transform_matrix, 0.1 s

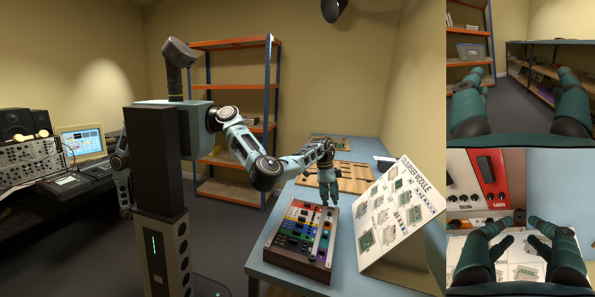R 185 -627 942, -3 -25 -97, 99 -11 0, 23, tips 18 -20 131, 19 19 131, -19 19 131, -19 -19 131. L 205 260 733, 83 -54 10, -55 -84 4, 112, tips 19 66 131, 19 -66 131, -19 -66 131, -19 66 131. Base. Camera -730 -601 1401, 86 42 -28, 44 -90 -2
right matrix: 0.106 0.994 -0.028 0.185 0.962 -0.110 -0.249 -0.627 -0.250 0.000 -0.968 0.942; gripper: 0.023; thumb: 0.018 -0.020 0.131; index: 0.019 0.019 0.131; middle: -0.019 0.019 0.131; ring: -0.019 -0.019 0.131
left matrix: -0.060 -0.549 0.834 0.205 0.084 -0.835 -0.544 0.260 0.995 0.038 0.097 0.733; gripper: 0.112; thumb: 0.019 0.066 0.131; index: 0.019 -0.066 0.131; middle: -0.019 -0.066 0.131; ring: -0.019 0.066 0.131
base: 0.000 0.000 0.000

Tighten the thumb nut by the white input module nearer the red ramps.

right matrix: -0.464 0.877 0.124 0.194 0.847 0.480 -0.226 -0.625 -0.258 0.000 -0.966 0.941
left matrix: -0.061 -0.549 0.834 0.205 0.084 -0.835 -0.544 0.260 0.995 0.037 0.097 0.733
